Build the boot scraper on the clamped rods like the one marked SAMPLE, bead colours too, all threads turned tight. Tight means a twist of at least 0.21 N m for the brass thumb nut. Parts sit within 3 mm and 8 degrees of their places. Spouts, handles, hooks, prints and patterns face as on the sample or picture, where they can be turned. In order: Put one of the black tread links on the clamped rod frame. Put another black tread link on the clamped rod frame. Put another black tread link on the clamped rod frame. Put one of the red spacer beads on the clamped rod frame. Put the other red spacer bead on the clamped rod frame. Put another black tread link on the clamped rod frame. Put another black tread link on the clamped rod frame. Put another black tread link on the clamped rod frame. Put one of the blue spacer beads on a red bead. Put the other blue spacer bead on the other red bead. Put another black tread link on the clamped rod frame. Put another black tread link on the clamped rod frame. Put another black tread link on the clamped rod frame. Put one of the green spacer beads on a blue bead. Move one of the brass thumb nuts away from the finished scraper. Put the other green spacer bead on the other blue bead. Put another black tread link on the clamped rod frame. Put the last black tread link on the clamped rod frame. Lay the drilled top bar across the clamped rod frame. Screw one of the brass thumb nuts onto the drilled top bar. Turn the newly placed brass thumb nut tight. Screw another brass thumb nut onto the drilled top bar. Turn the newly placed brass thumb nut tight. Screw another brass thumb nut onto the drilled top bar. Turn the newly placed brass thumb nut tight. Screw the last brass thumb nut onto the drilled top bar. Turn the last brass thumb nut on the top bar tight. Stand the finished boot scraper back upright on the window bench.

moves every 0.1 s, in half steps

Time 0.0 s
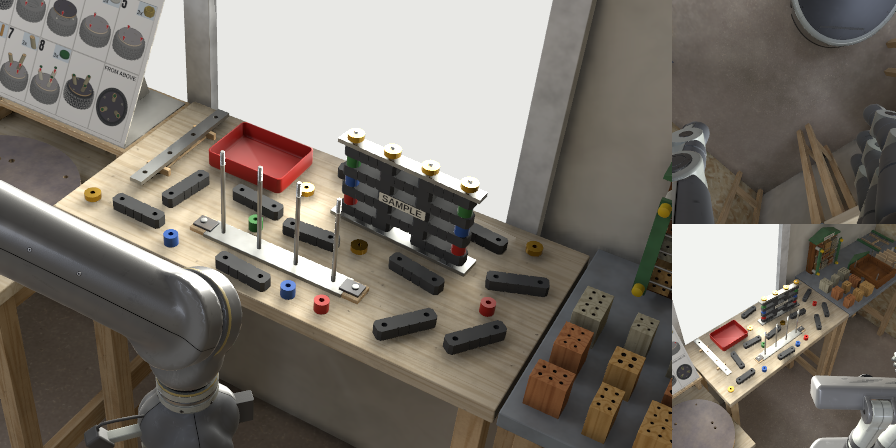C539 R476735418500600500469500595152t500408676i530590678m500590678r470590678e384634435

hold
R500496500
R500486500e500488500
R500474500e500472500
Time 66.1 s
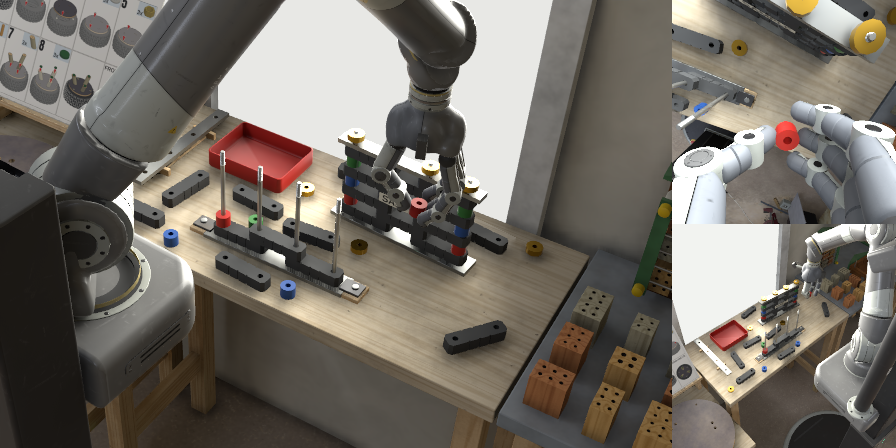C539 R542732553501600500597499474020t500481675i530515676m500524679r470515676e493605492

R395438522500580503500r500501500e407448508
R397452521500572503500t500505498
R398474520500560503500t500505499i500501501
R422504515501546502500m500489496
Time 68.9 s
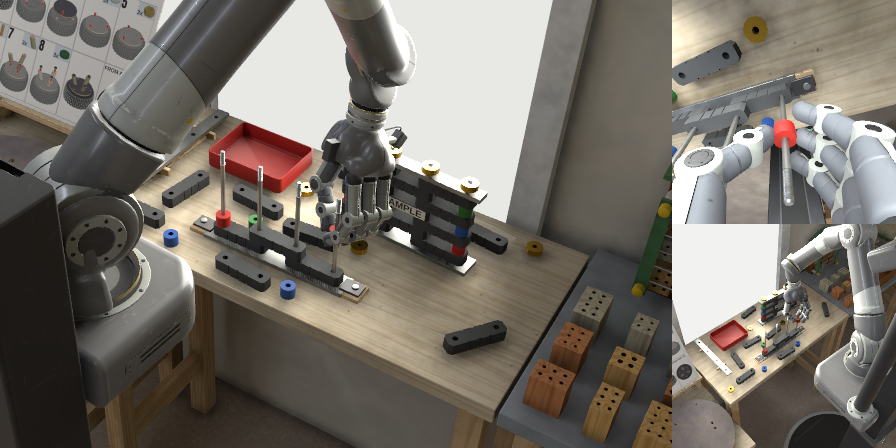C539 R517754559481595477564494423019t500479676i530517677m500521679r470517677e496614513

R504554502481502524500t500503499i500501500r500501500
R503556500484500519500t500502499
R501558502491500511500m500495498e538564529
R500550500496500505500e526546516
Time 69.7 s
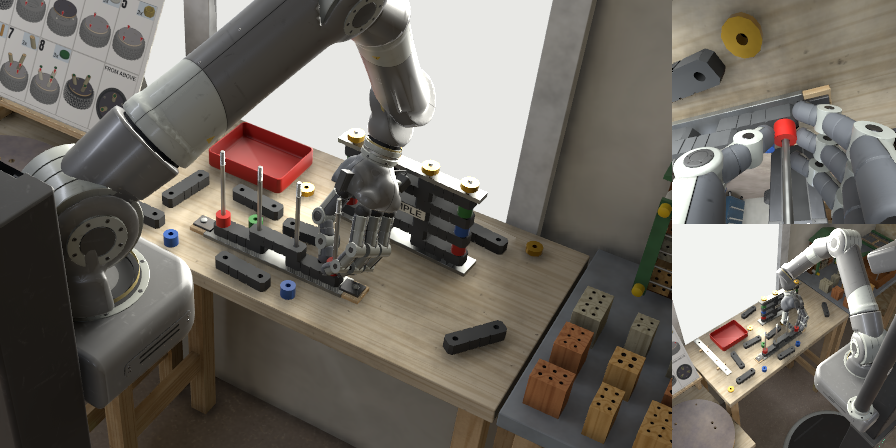C539 R517770559469589468564495424019t500479675i530517677m500521678r470517677e509634523

Ri500499500m500492498
Rt500504499m500494499
Rt500501500m500498500
Rt500499500i500501500m500501500r500501500
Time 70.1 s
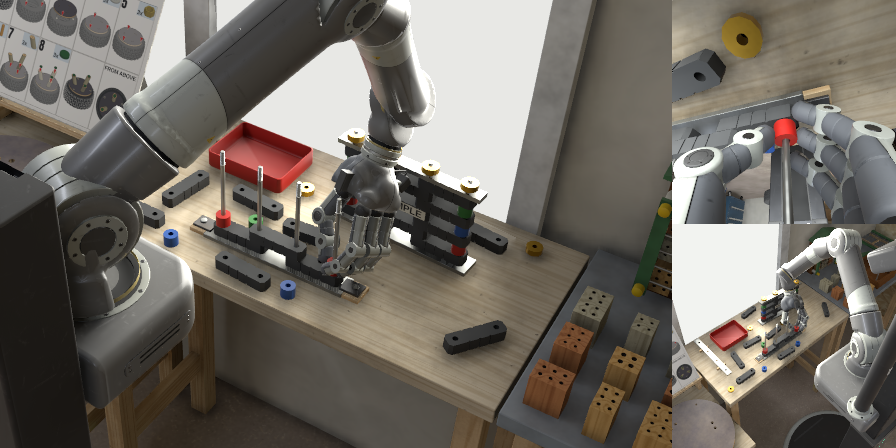C539 R517770559469589468564495424020t500479675i530516677m500522679r470517677e509634522

Rt500497500i500503500m500502499r500503500
Rt500496500i500505500m500503499r500504500
Rt500495500i500506500m500504499r500505500
Rt500488501i500510501m500508500r500510501
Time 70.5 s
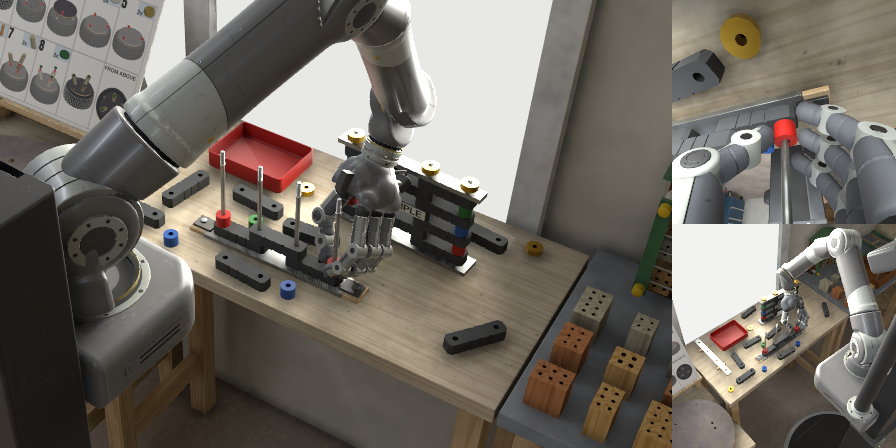C539 R517770559469589468564495424025t500477674i530522677m500526678r470521677e509634522

R500502500t500486501i500509501m500505500r500509501
Rt500486501
Rt500488501r500504500
R498500501t500490502r500502500
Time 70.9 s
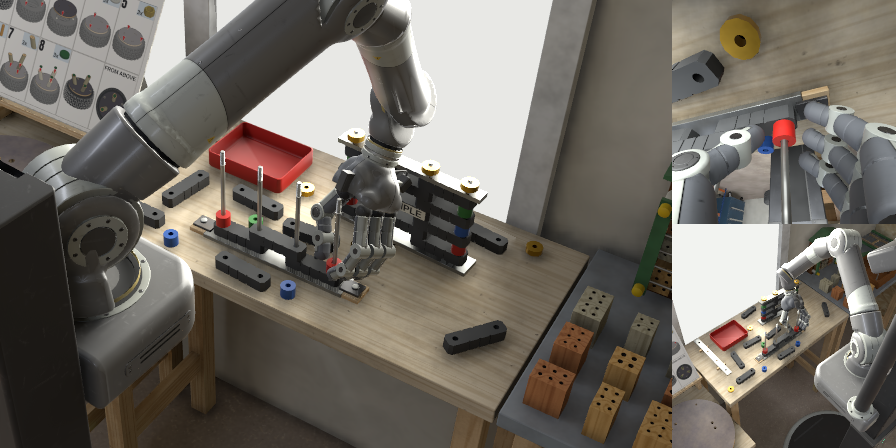C539 R517770559469589468564495423041t500466675i530529678m500530678r470529678e509634522

R497478500i500501500
R497452500500500497500
R497436500509500489500t500504500
R498430497517500480500t500506500
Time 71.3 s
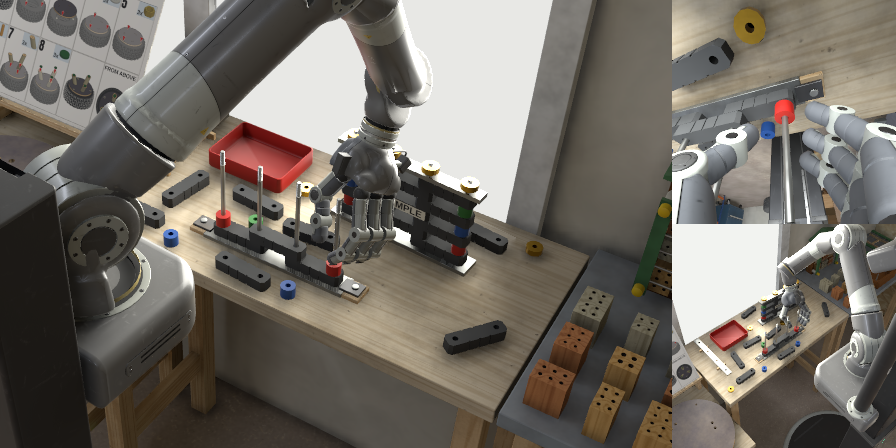C539 R517760559474593472564495423044t500462676i530530678m500530678r470530678e504626519

R495428494523498473500
R494432495525498469500t500504499e426408440
R495434496526498468500
R495432496523498471500
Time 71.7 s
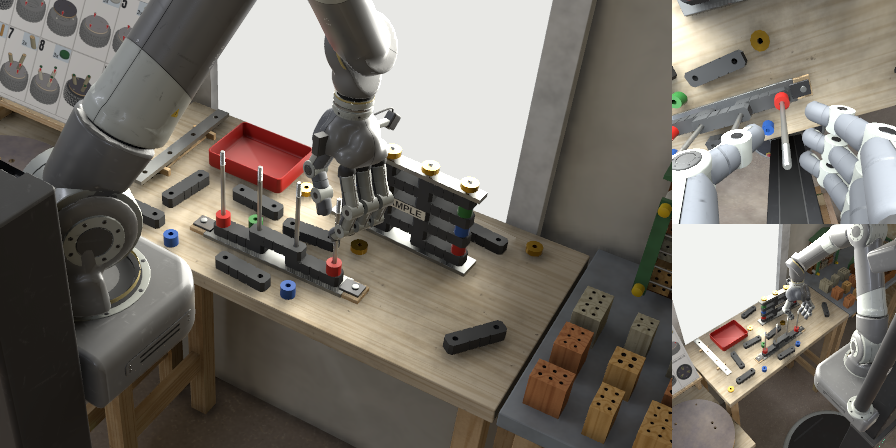C539 R516745558497600491564495423039t500467676i530530678m500530678r470530678e488606506

R496426498516498481500
R494422502507500492500
R480434517502500499500
R458452538
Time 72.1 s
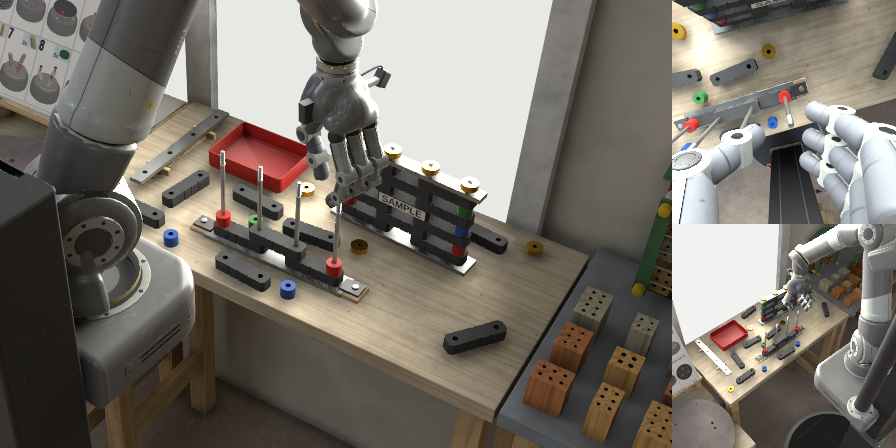C539 R513729561504600497564495423039t500468675i530530678m500530678r470530678e473596499

R432472560498496501500
R414488573498494501500
R408496577501494502500e495508531
R407496580502494503500e499510533
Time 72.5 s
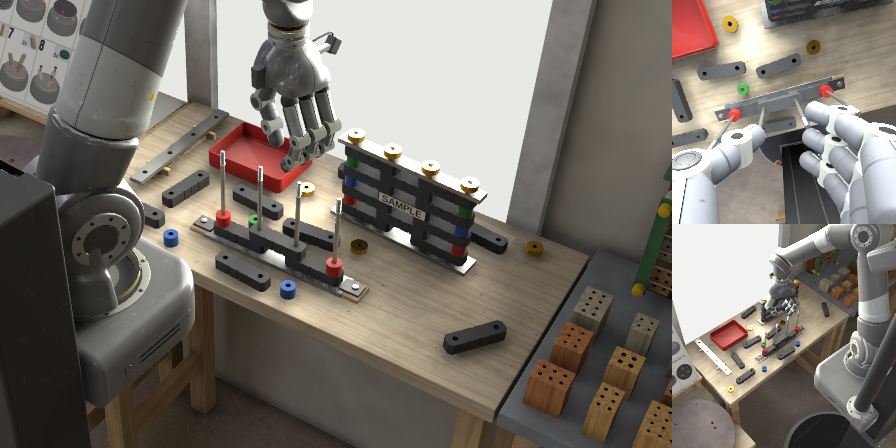C539 R494726577503600497567495426039t500468675i530530678m500530678r470530678e468596503

R408496577501494502500e497512540
R406496578501494502500e496514545
R406496578502492503500e495516548
R407496580502492503500e495520551
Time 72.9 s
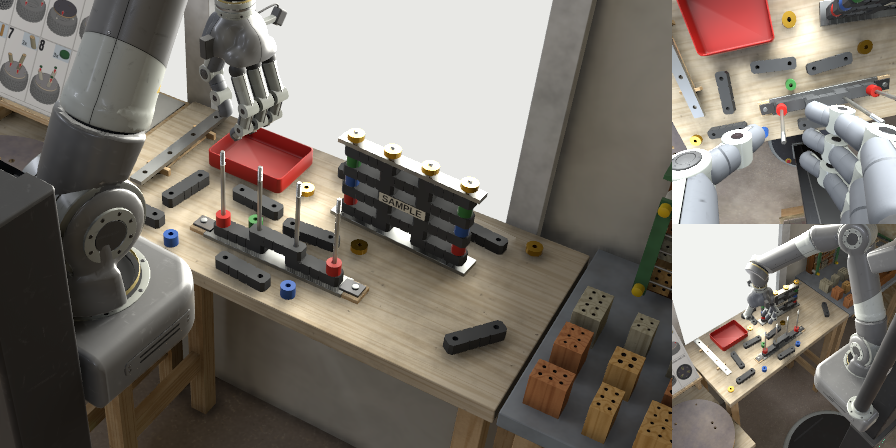C539 R473725594502600497571496430039t500468675i530530678m500530678r470530678e467599513

R408500577504492502500e494524556
R409510576504492502500e492528560
R421540568501492502500e496538570
R437572553501494502500e502548573
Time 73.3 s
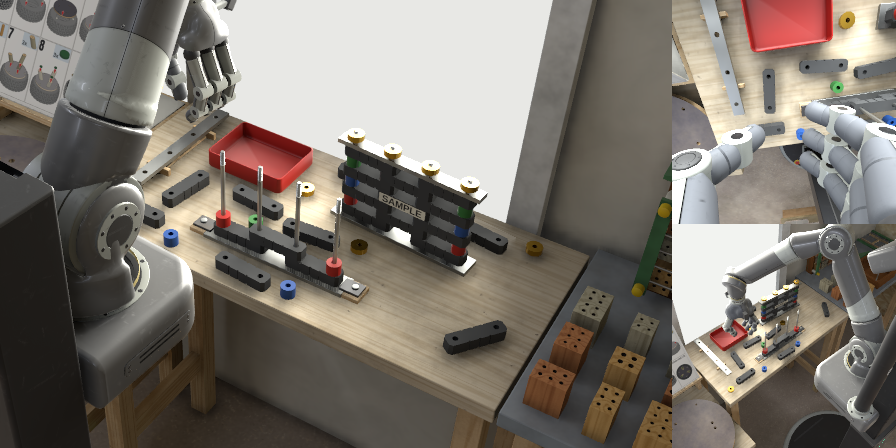C539 R454731610502600498575497434039t500468675i530530678m500530678r470530678e466606528

R464600532504494502500e508550566
R488614511504494502500e514550557
R500614500504494502500e515552551
R503606498e513550545
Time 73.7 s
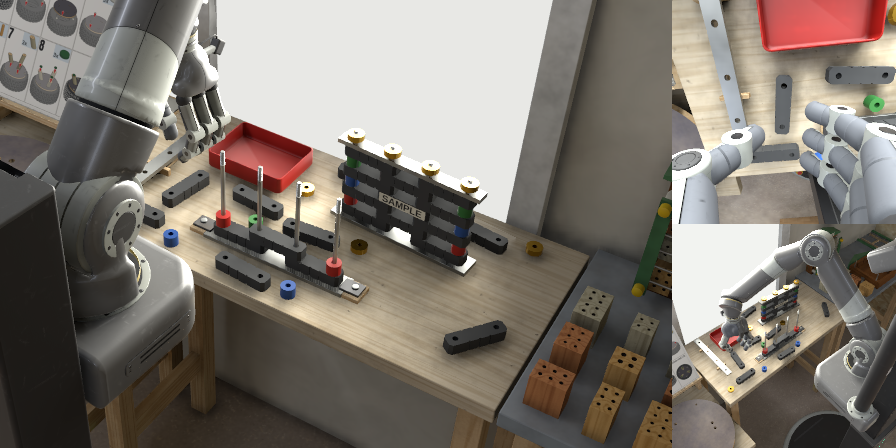C539 R450755613500600499578499437039t500468675i530530678m500530678r470530678e468618542

R503584498503498500500
R503560498
R503532498
hold
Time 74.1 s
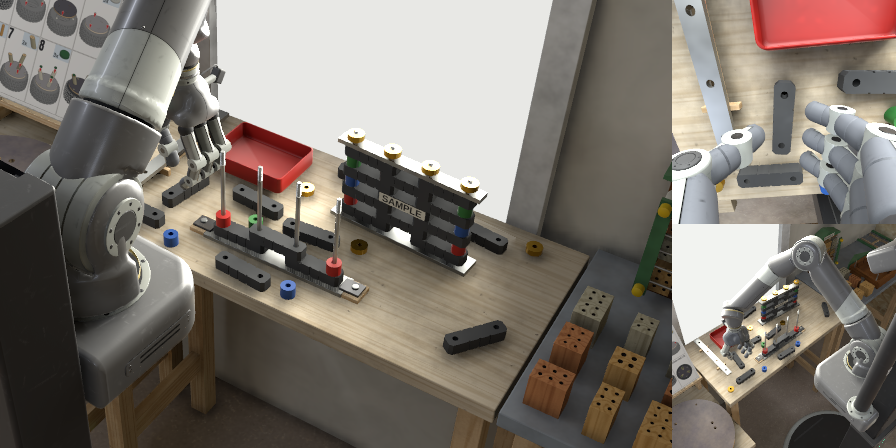C539 R451767613500600500578500438039t500468675i530530678m500530678r470530678e469625548

R502500499
hold
R500502500
R500516500
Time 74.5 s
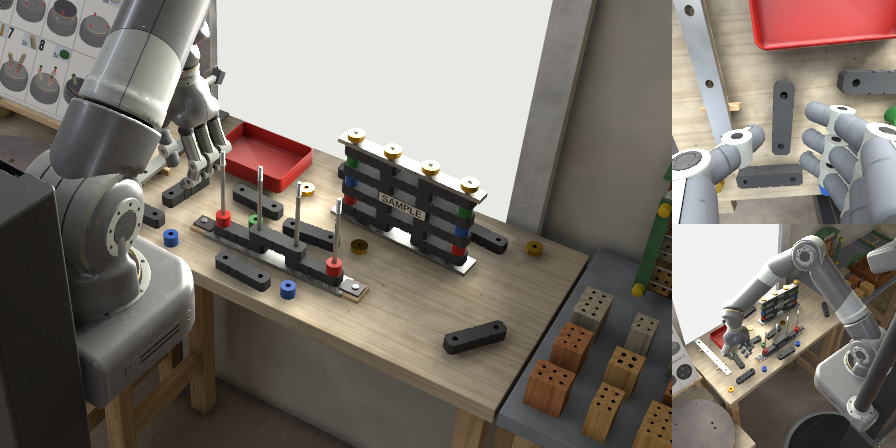C539 R451767613500600500578500438039t500468675i530530678m500530678r470530678e469625548

R500530500
R498538501500498500500
R500538500
R500528500
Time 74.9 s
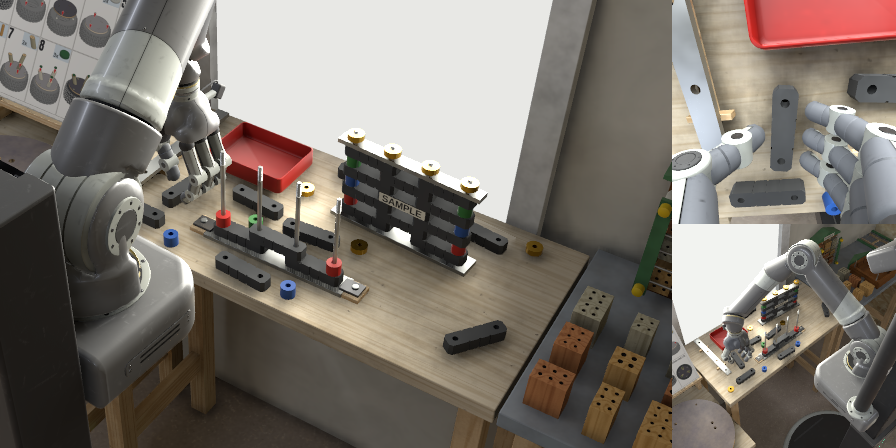C539 R451775613500600500579500438039t500468675i530530678m500530678r470530678e469630552

R499518498
R502508499
hold
hold
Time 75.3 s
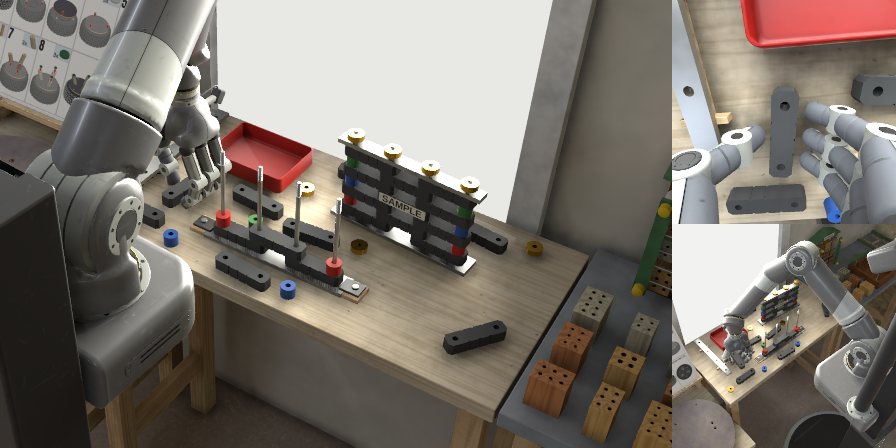C539 R451777613500600500579500438039t500468675i530530678m500530678r470530678e469631553

hold
Rt500503500i500496500m500496500r500496500
Rt500511500i500489500m500489500r500489500
Rt500505499i500497499m500497499r500497499
Rt500501500i500498500m500498500r500498500
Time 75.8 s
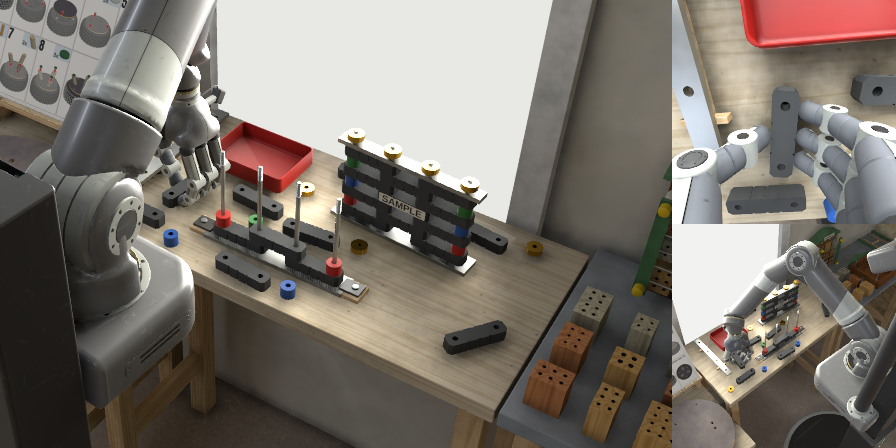C539 R451777613500600500579500438027t500474675i530524678m500524678r470524678e469631553

Rt500501500i500499500m500499500r500499500
Rt500510497i500493499m500493499r500493499
Rt500519493i500489497m500489497r500489497
Rt500499500i500501500m500500501r500501500
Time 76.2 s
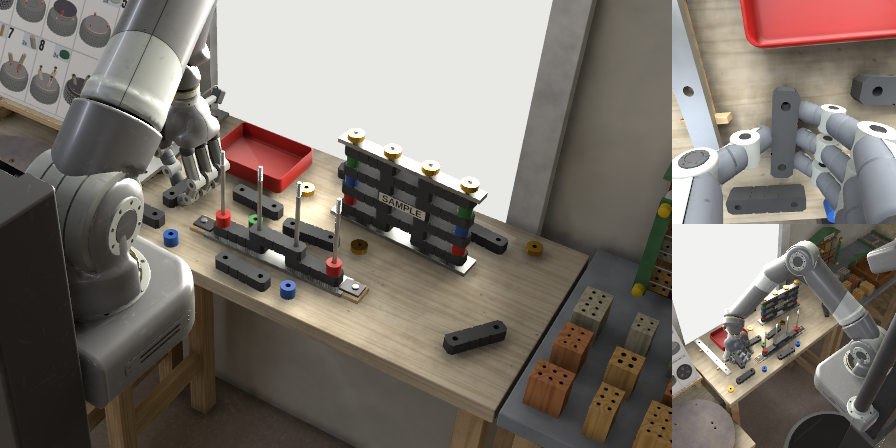C539 R451777613500600500579500438021t500477674i530521678m500521678r470521678e469631553

Rt500506499i500496499m500497499r500497499
Rt500514495i500491497m500492497r500492497
R500494500t500521492i500488496m500488496r500488496
R500466500500496500500e510482483
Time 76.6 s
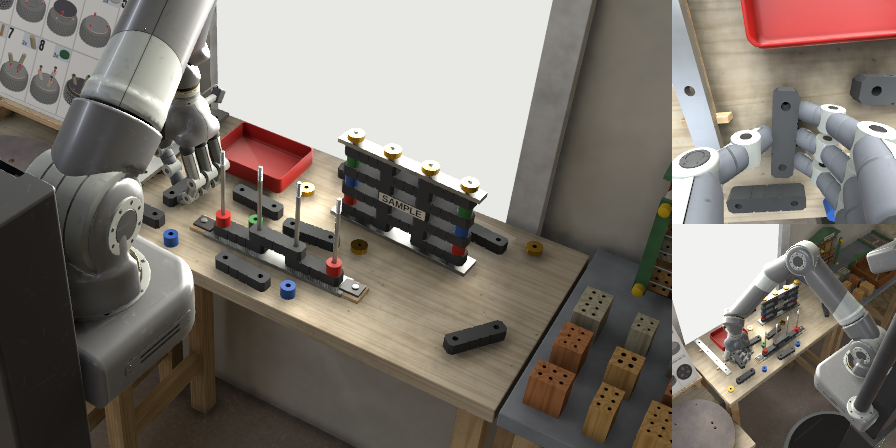C539 R451776613500600500579500439020t500478674i530521677m500521677r470521677e469631553

R500432500500488500500i500488496r500488496
R500406500498468501500
R500392497497448500500t500518493i500489497r500489497
R507388492499436498500
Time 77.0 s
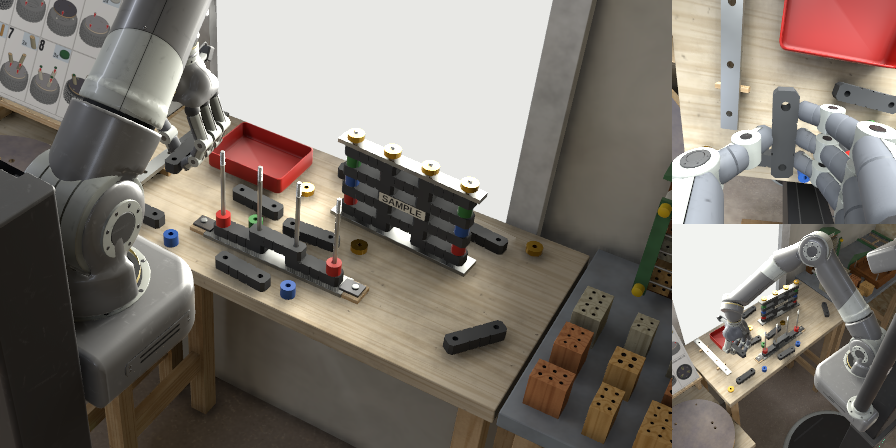C539 R451754613501600500593499464019t500478675i530520678m500520678r470520677e471621544

R514392482499428498500t500517493r500490497e517450435
R527404466499422498500i500490497m500490497e522452429
R539416454499420498500t500516494e521452423
R546430441499420498500m500491497e519456417
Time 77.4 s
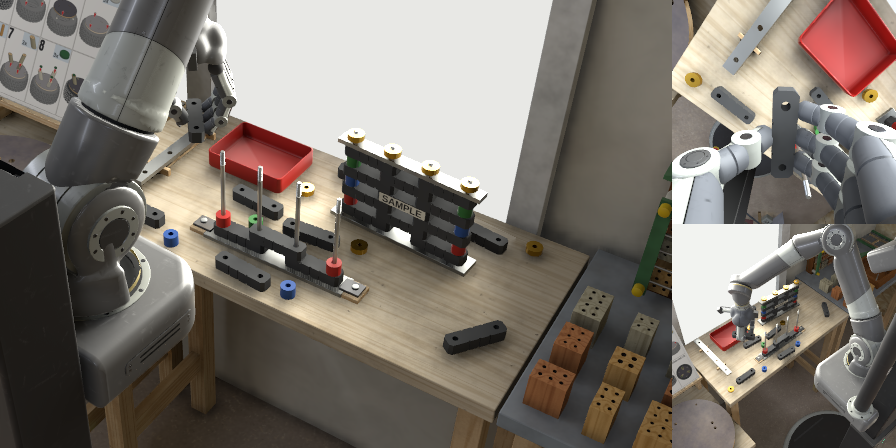C539 R458734605503600502597497523020t500478675i530520678m500520678r470520678e474609527

R552444432499424498500t500515494i500491497r500491497e516460414
R553454434499430498500e510464416
R553458437499436498500e504468420
R551472438499442498500e503474426
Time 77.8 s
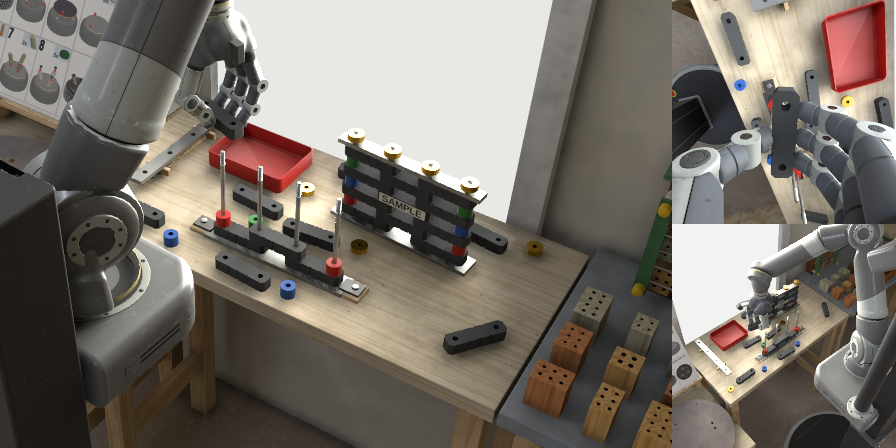C539 R469724590503600504572495569020t500477675i530520678m500521678r470520678e476600508

R554492435500448500500
R546516444500460500500
R526536468499474498500
R507538490497486500500
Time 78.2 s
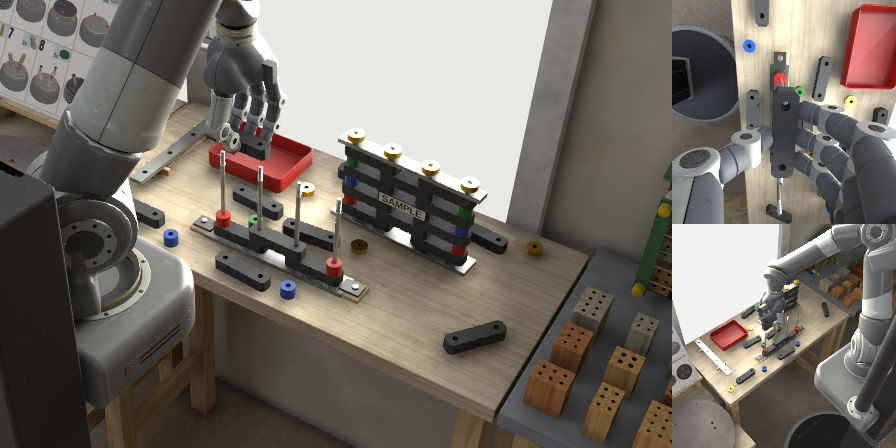C539 R477728580502600505551495586020t500477675i530520678m500521678r470520678e478598498

R500520500498494501500
hold
hold
hold
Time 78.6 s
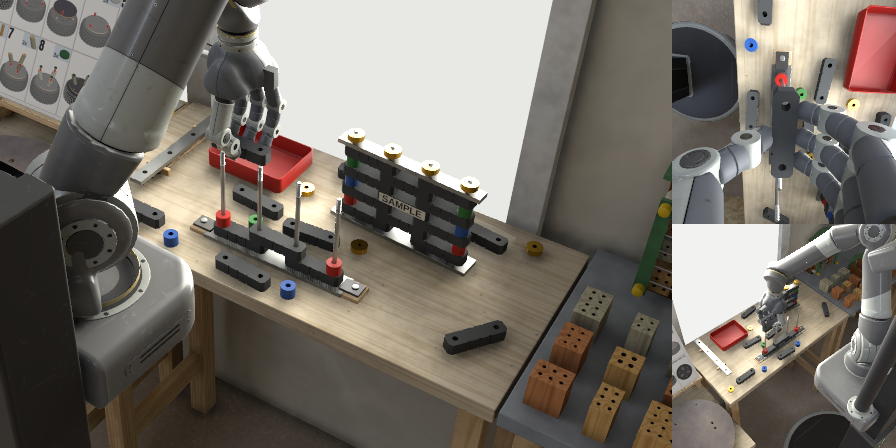C539 R477730580502600504550495587020t500477675i530520678m500521678r470520678e480599500

R501508502499502498500
R501516502
R500516500
R500512500
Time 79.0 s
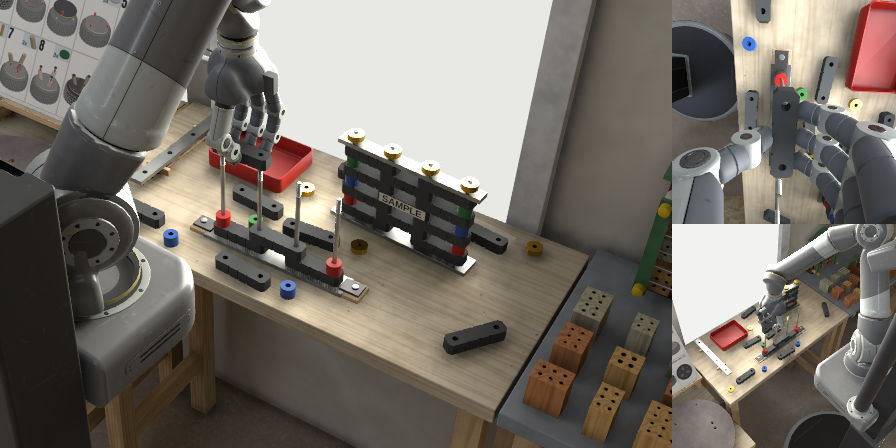C539 R477733580502600504551496586020t500477675i530520678m500521678r470520678e481600501

R500510500
R500512500
hold
hold
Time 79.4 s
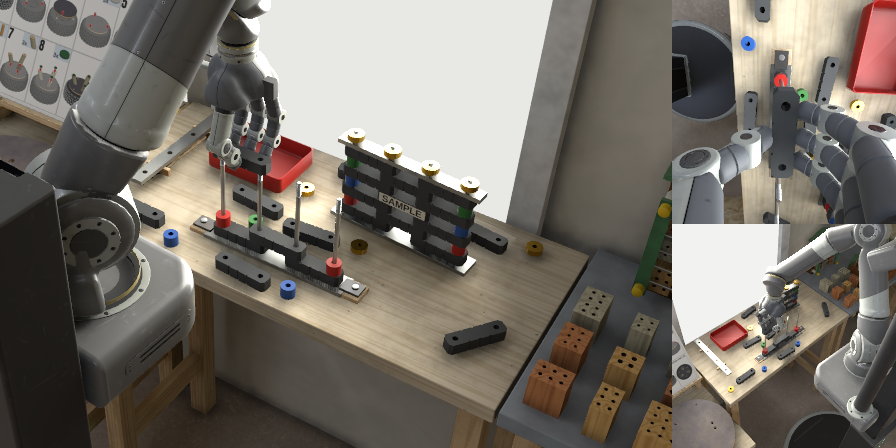C539 R477735581502600504550495586020t500477675i530520678m500521678r470520678e482601503

hold
R500530500
R500562500
R501578502e536538546
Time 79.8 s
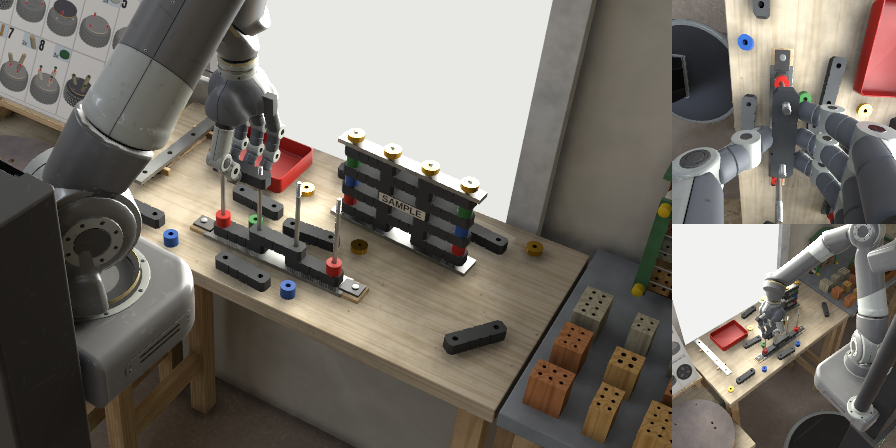C539 R477744581502600504551496586020t500477675i530520678m500521678r470520678e485604507

R501580502500500500500
R500580500
R500576500
R500560500
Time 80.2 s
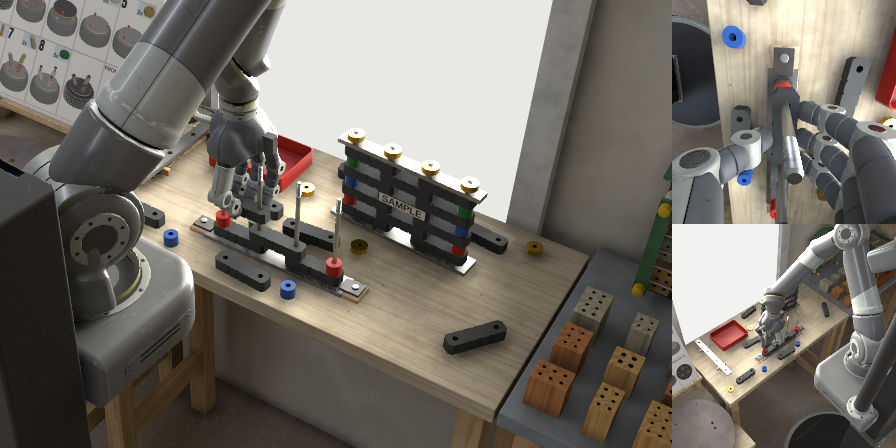C539 R477761580502600503551496586020t500477675i530520678m500521678r470520678e491613518

R500542500
R500520500
hold
hold
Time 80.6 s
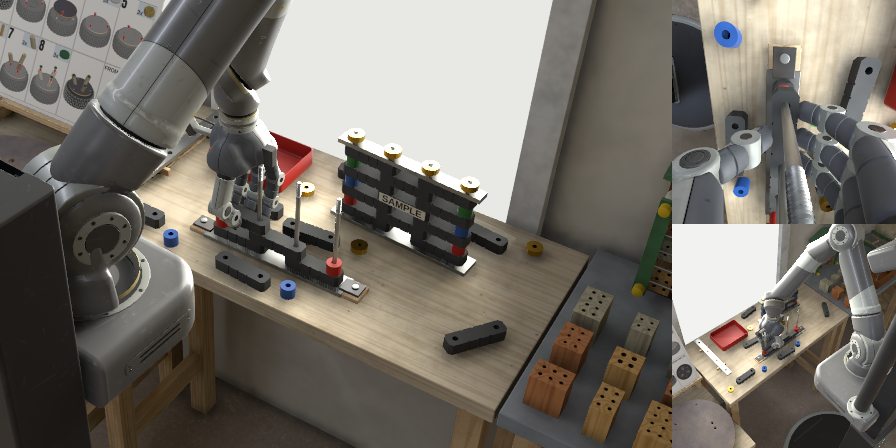C539 R477765581502600504551496586020t500477675i530520678m500520678r470520678e492616522

hold
Rt500508498i500495499m500495499r500496499
Rt500501500i500499500m500499500r500499500
Rt500499500i500501500m500501500r500501500
Rt500498500i500503500m500503500r500503500
Rt500497500i500504500m500504500r500504500
Rt500497500i500504500
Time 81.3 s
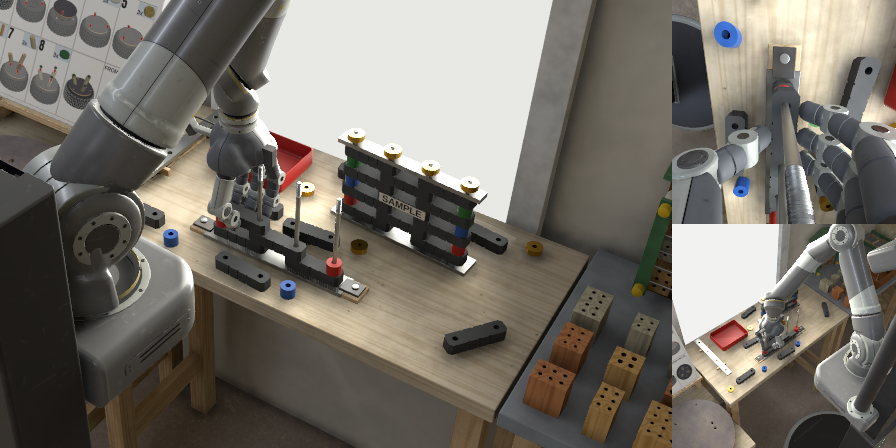C539 R478765581502600504551496586027t500474675i530524678m500524678r470524678e492616522

hold
Rt500498500i500503500m500503500r500503500
Rt500498500
hold
R500482500
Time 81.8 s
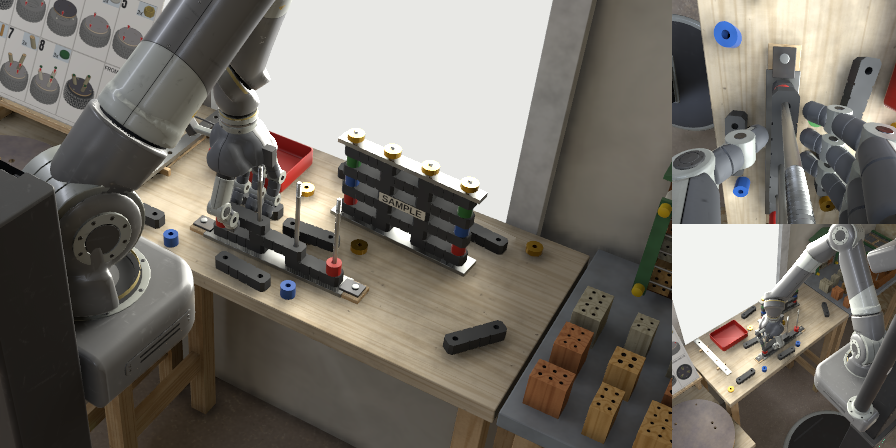C539 R477765581502600503551496586033t500471675i530527678m500527678r470527678e492616522

R500450500t500499501e497478465
R499420498498500501500
R500400497497498502500
R501390502495496504500
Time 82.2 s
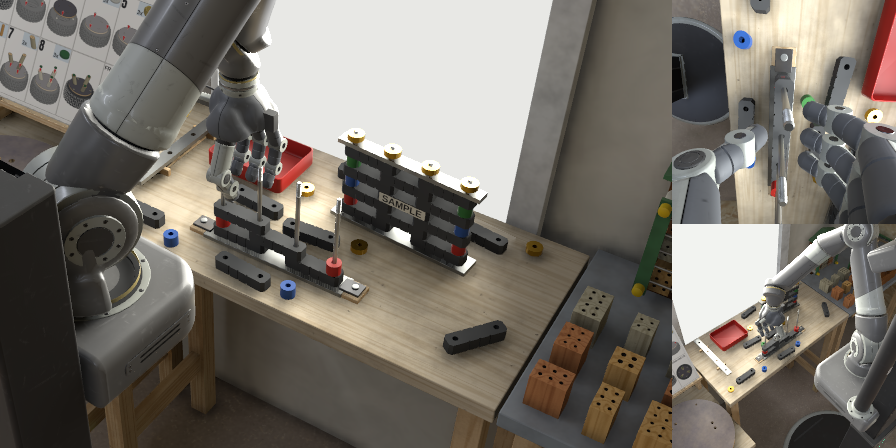C539 R478746580502600503550497587034t500470676i530528678m500528678r470528678e488608511

R501386502492498503500
R518402504492498503500e481476454
R550432511494496505500
R581468515494496505500
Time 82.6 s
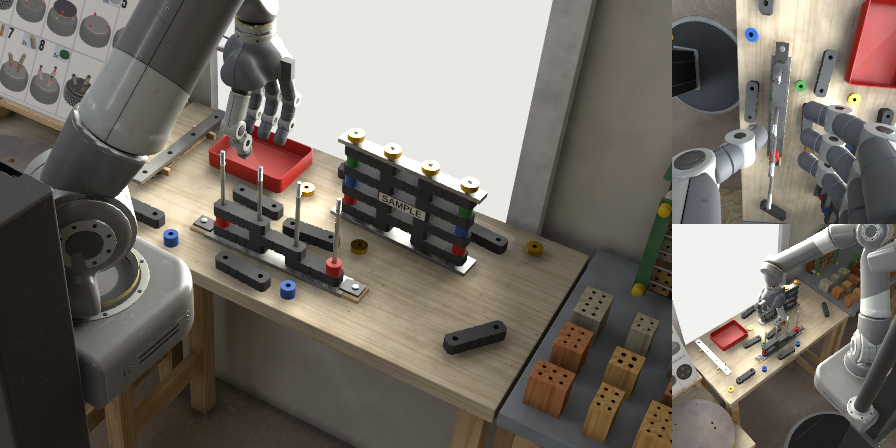C539 R485727582499600498548502588034t500470676i530528678m500528678r470528678e485602501

R601504520494498505500
R601534520492498503500
R589558517492496503500
R561578512494496502500
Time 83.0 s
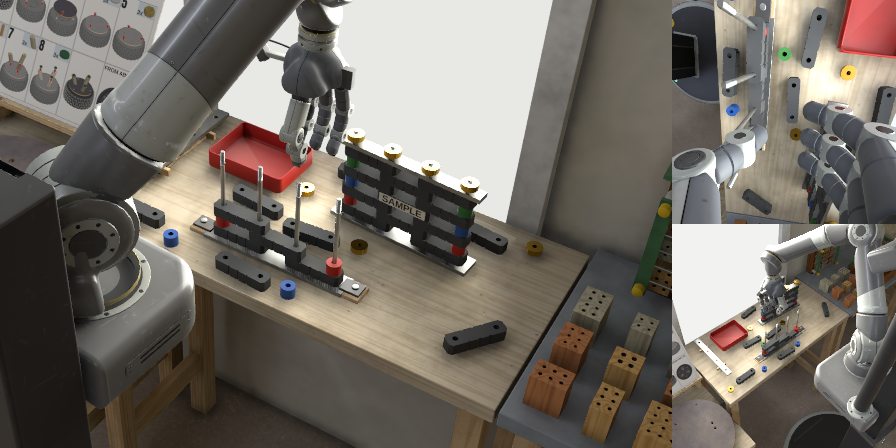C539 R505736586496600493546508589034t500470676i530528678m500528678r470528678e497613506

R529598506496498501500e550560541
R506606501497498500500e541560539
R497602500497498500500e531556539
R498584501
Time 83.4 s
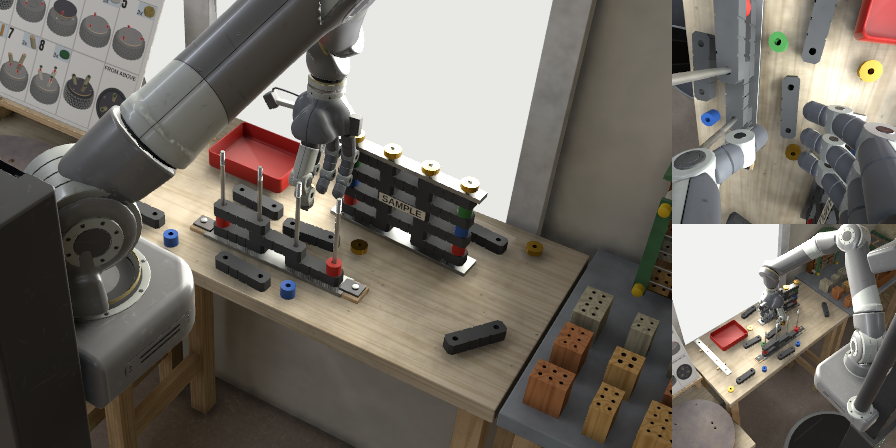C539 R507758586495599489544512589034t500470676i530528678m500528678r470528678e507626516

R498564501500498500500
R500542500
hold
R500502500
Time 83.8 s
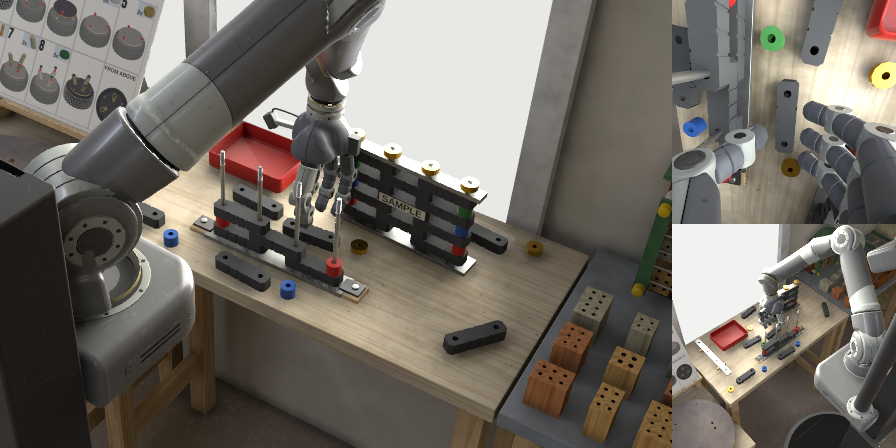C539 R507766586495599489544512589034t500470676i530528678m500528678r470528678e509632520

R499498498
hold
R500510500
R497526500
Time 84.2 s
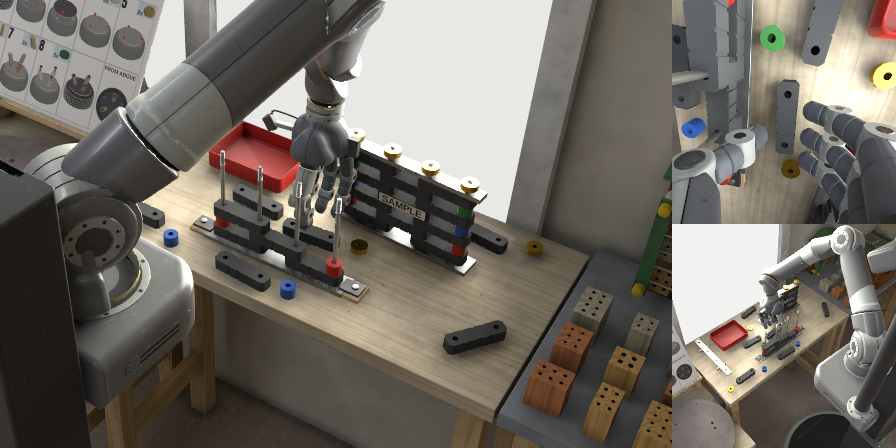C539 R507768586495599489544512589034t500470676i530528678m500528678r470528678e509632520

R497538500
R499540498
R500532500
R500522500
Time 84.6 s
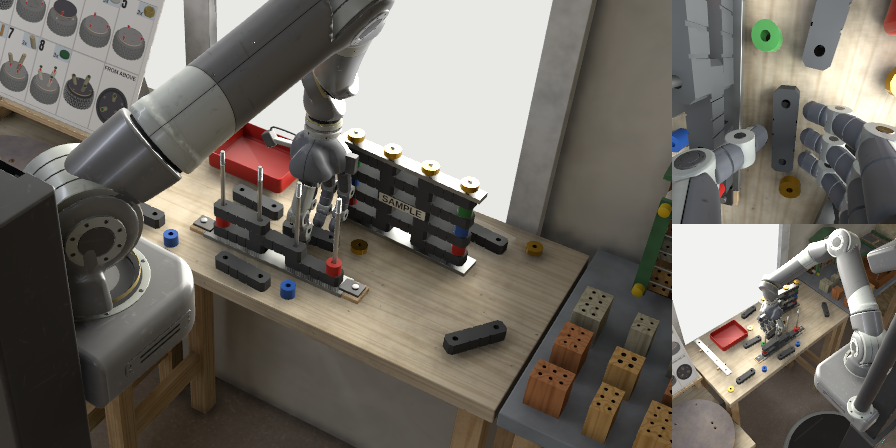C539 R507775586495599489543512589034t500470676i530528678m500528678r470528678e511637523

R500512500
hold
hold
hold
Rt500506500i500495500m500495500r500495500
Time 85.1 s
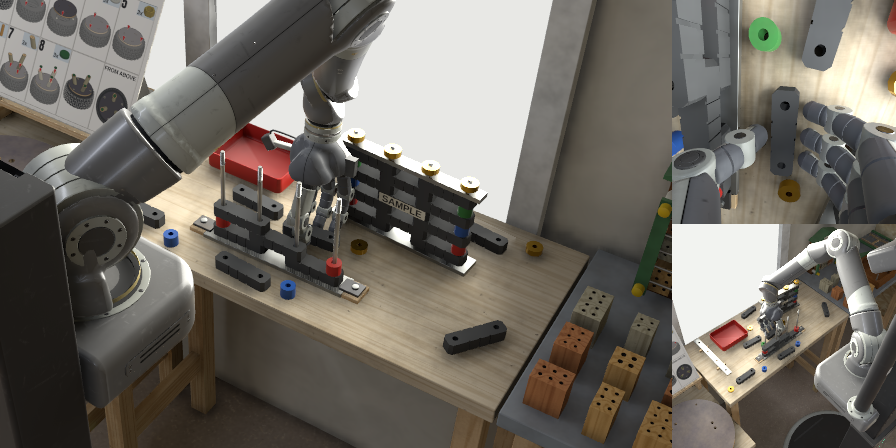C539 R507776586495599489544512589034t500470676i530528678m500528678r470528678e511638523

hold
Rt500506500i500495500m500495500r500495500
Rt500505500i500495500m500495500r500495500
Rt500505498i500498499m500498499r500498499
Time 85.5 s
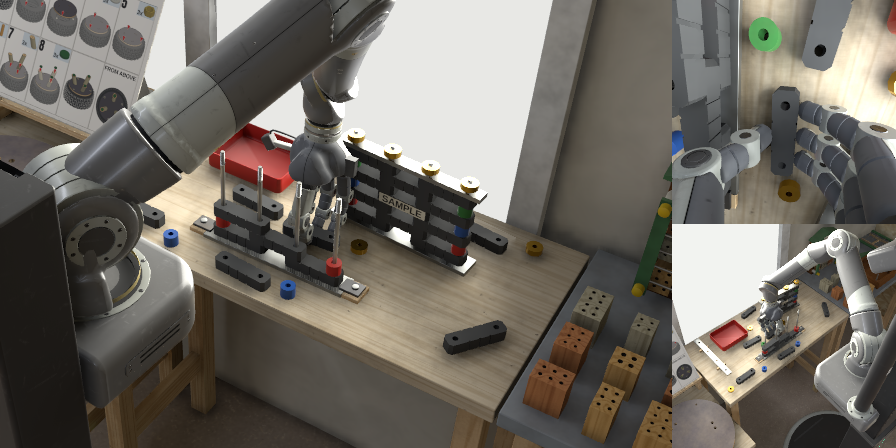C539 R507776586495599489544512589023t500475677i530522679m500522679r470522678e511638523

Rt500511495i500495498m500495498r500495498
R500484500t500517493i500492497m500492497r500493497
R500454500t500514494e496476478
R499422498t500515495i500491497m500490497r500491497
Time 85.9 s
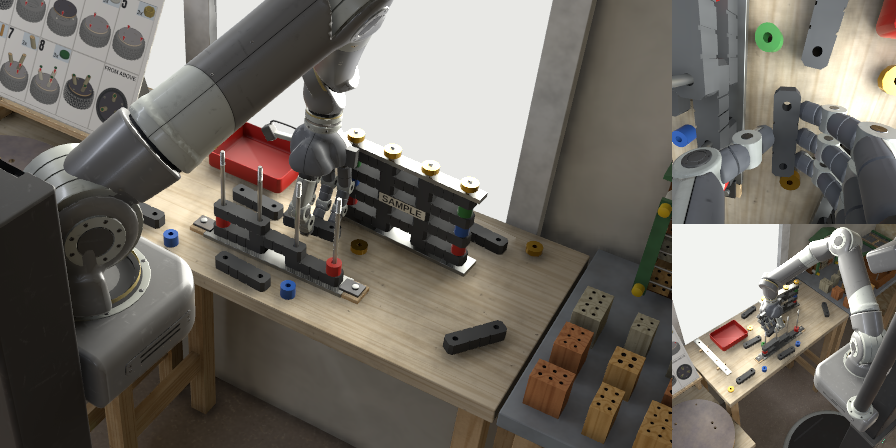C539 R507769586495599489544512589020t500478675i530522678m500522678r470522678e510635521

R500402497503502500500t500515495i500490497
R500394500504504499500r500490497
R500392500503504498500
R500392497503504498500e467442458
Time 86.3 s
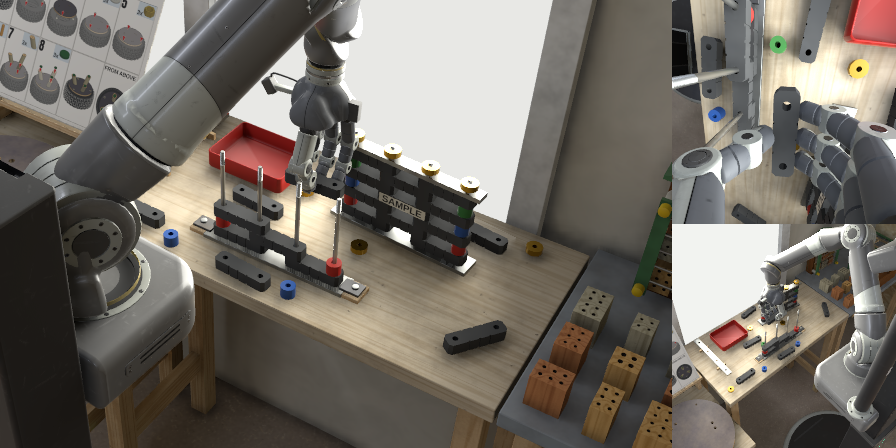C539 R507746586497600493546508589020t500478675i530522678m500522678r470522678e503621512

R500392493503504498500e466446453
R500404473502506499500t500514495i500491497m500491497r500492497
R501422444502504499500
R504452425504504499500
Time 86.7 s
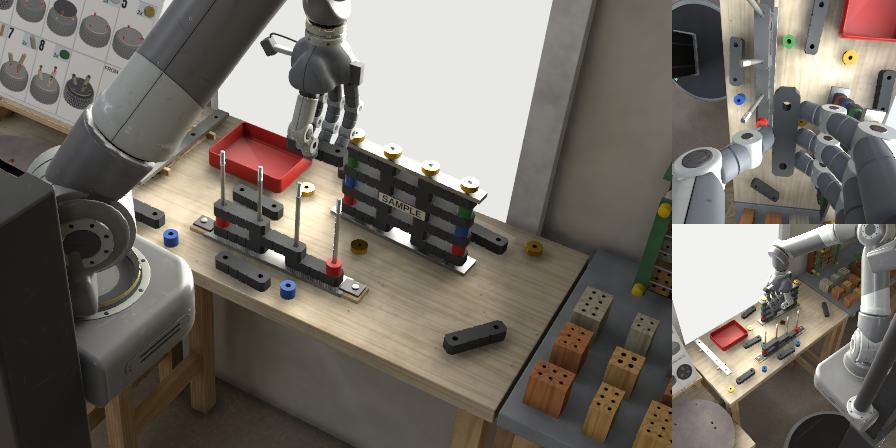C539 R507726577499600496549504587020t500478675i530522678m500522678r470522678e494607499

R506486414
R506510424500502500500
R504520448
R500518470
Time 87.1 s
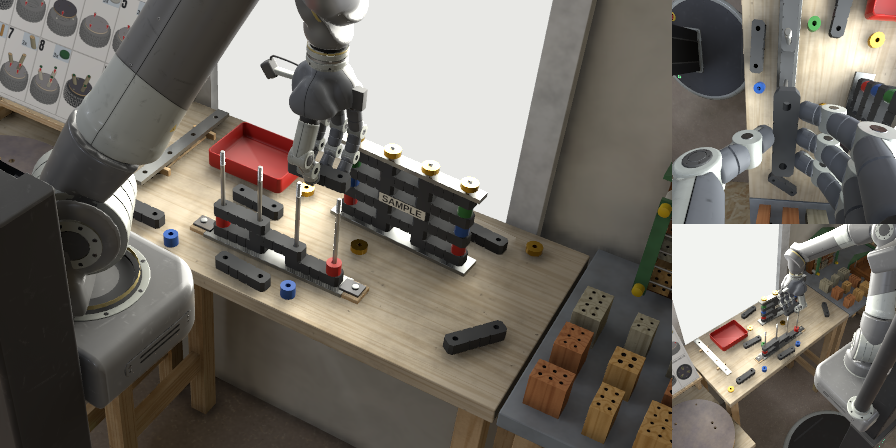C539 R508728563499600497550503586020t500478675i530522678m500522678r470522678e487601488

R501508487
R502502496500502500500
hold
hold
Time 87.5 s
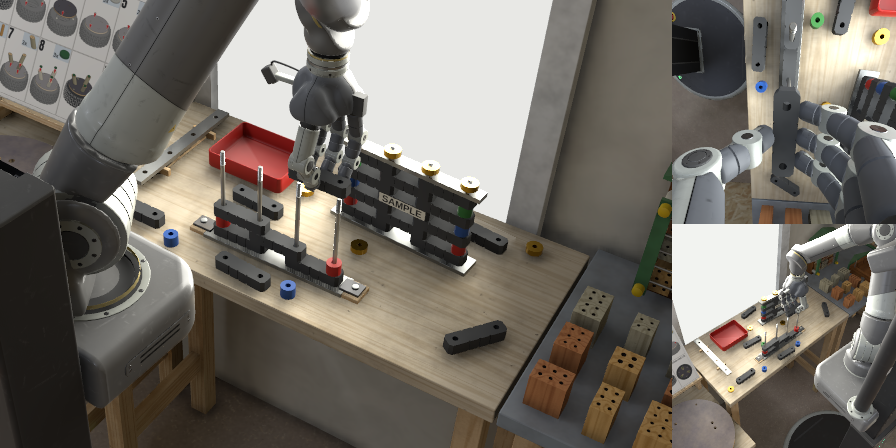C539 R508729562499600497551503586020t500478675i530522678m500522678r470522678e487601488

R500508503498500501500
R500516503
R501516502e518512504
R500512500t500513495
